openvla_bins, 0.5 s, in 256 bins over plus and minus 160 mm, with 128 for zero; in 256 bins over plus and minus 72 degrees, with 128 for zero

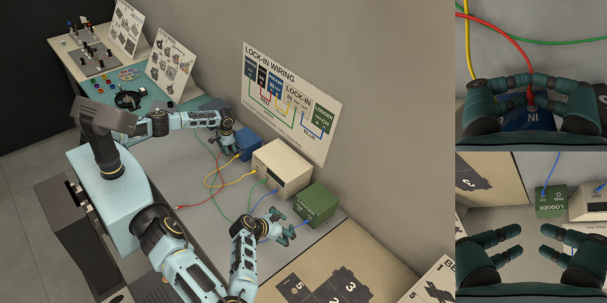R 206 256 1143, 72 11 69, -48 -63 61, 24, tips 19 -20 109, 19 20 109, -19 19 109, -19 -20 109. L -6 2 1624, 1 69 72, -47 -64 61, 0, tips 19 7 108, 19 -6 107, -19 -12 108, -19 11 107. Base. Camera 1194, 0 -70 -72

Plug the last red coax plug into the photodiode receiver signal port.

128 128 128 128 128 128 55 128 128 128 128 128 128 128 128 128 128 128 128 128 128 128 128 128 128 53 128 136 130 128 119 131 128 121 131 128 135 131 128 128 128
